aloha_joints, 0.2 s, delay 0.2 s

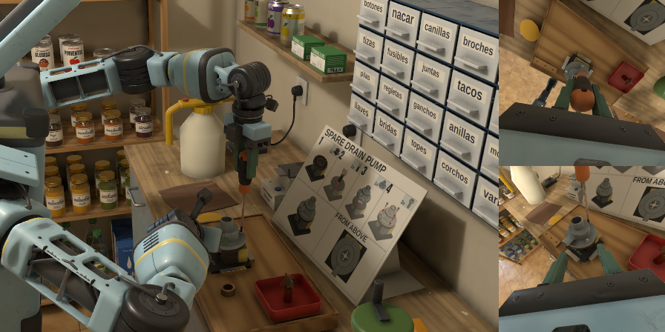R joints 73 54 -86 130 -148 38 44, 420 -78 152, 54 65 -53, 77 -64 1, 56. L joints 109 2 -91 58 -80 96 -106, 523 0 269, -1 1 -100, 31 -95 -1, 32. Torso joints 518. Base. Camera 79 -1225 877, 32 85 -42, 94 -33 3
[1.896, 0.043, -1.595, 1.021, -1.392, 1.671, -1.843, 0.29, 1.267, 0.941, -1.498, 2.264, -2.586, 0.660, 0.772, 0.51, 0.518, 0.000, 0.000, 0.000]

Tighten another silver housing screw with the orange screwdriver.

[1.910, 0.058, -1.623, 1.044, -1.359, 1.647, -0.917, 0.00, 1.265, 0.941, -1.499, 2.263, -2.587, 0.659, 0.772, 0.51, 0.518, 0.000, 0.000, 0.000]
